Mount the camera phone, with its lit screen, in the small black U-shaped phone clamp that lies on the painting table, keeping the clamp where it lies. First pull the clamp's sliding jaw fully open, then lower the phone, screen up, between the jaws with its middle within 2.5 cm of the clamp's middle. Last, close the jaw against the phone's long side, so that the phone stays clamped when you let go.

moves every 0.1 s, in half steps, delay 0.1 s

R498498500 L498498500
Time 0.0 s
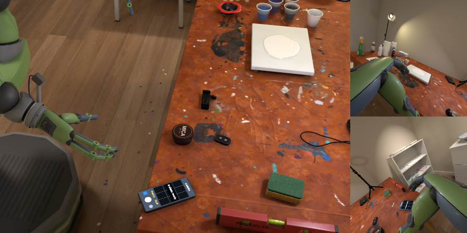C543 R461687435577553536543498410118t515472641i523610644m506610644e361578433 L481680592563560450427524436118t515527641i523390644m506390644e373577614

Ri499500500m500498500
Ri497500500m499475497
Ri495500500m498442479
Ri494500500m500432451
Ri495500500m502454449
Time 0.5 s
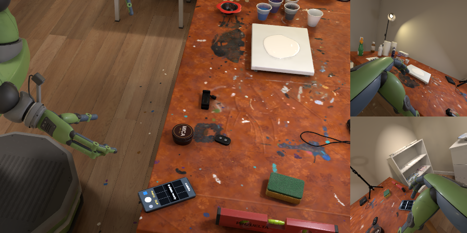C543 R461687435577553536543498410093t515472641i518610644m504551620e361578433 L481679592563560450427524436118t515527641i523390644m506390644e373577614

Rm502483463
Rm501496484
Rm500499493
Rt500501500i500499500
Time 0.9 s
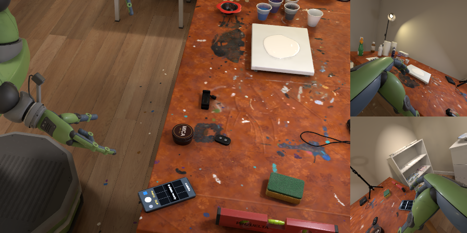C543 R461687435577553536543498410085t515472641i515610644m507533583e361578433 L481679592563560450427524436118t515527641i523390644m506390644e373577614

R506500510494494499500t500506502i500494500
R517502524484482499500t500511502i500488500m500500499
R533504544470470496500t500511504i500488500
R547506559460458496500t500512501i500488500
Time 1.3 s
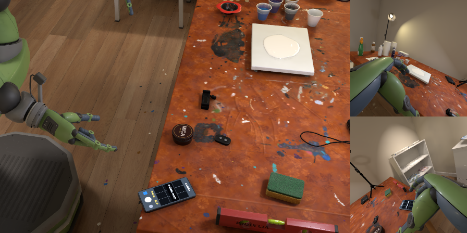C543 R463687438575555537549492413069t515482644i515599644m506533581e364578433 L481679592563560450427524436118t515527641i523390644m506390644e373577614

R552506571452450494500t500509499i500488500
R557506576450446493500t500505498i500488500
R557508580448446493500t500505500i500488500
R558508580448446493500t500506501i500488500
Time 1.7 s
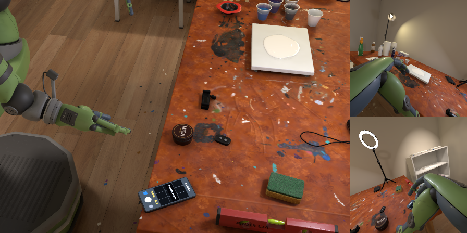C543 R471689449566563541569471433054t515490646i515584644m506533581e372580437 L481679592563560450427524436118t515527641i523390644m506390644e373577614

R558508580448446493500i500488500
R558508580448446495500t500507499i500488500
R558506580448444495500t500506501i500488500
R558506582448444495500t500510502i500488500e543516540
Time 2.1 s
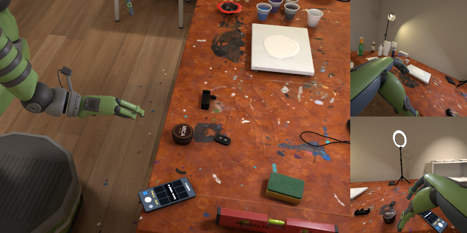C543 R479691459558571540581457460040t515497644i515570644m506533581e377582440 L481680592563560450427524436118t515527641i523390644m506390644e373577614

R558508582448444493500t500512502i500495500
R558508582448446493500t500511501i500495500
R558508582448446493500t499510500
R558508582448446493500t499511500
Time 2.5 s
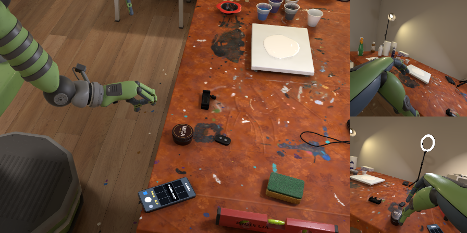C543 R487693471548580535586449497024t516509646i515561644m506534581e384584446 L481680592563560450427524436118t515527641i523390644m506390644e373577614

R558508582448446493500t499512500
R558508584448446495500t499501500i500497499
R558508584448446495500t499501500i500496498m500499497e543528538
R556508584448446495500t499505500i499500500m500499501e545530538
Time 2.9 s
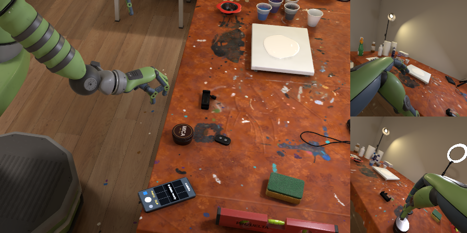C543 R497695484541588523579453539015t516516647i515557643m506534580e391589453 L481680592563560450427524436118t515527641i523390644m506390644e373577614

R556508584450446493500t499505500i500499500m500499500e547534539
R556508584450446493500t499504500i500498500m501499497e548538541
R556508584448446493500i500501500m500499501e548540553
R556510584448446493500t499503500i500499500m500499501e548544574
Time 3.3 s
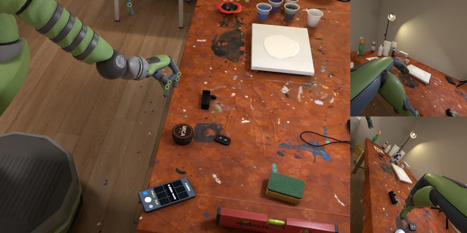C543 R506697496538592511562465570011t517520647i515557643m506534579e398594459 L481680592563560450427524436118t515527641i523390644m506390644e373577614

R555514586448446493500t498504500i500498499m500499498
R557522586448446493500t499501499i500500501m500499502
R558536590450448493500t499503500i500498500m500499500
R561552595452450494500t499501499i500502501m500500502
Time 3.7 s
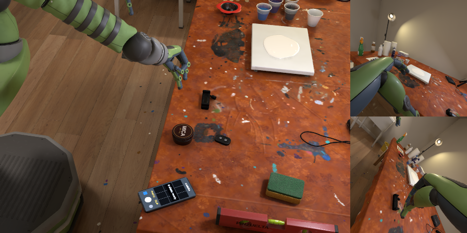C543 R515700508540592498539485591008t516522647i515557644m506534580e406602474 L481680592563560450427524436118t515527641i523390644m506390644e373577614

R560564593458456495500m500500502
R555568587462462496500
R541556568472472496500
R524536542
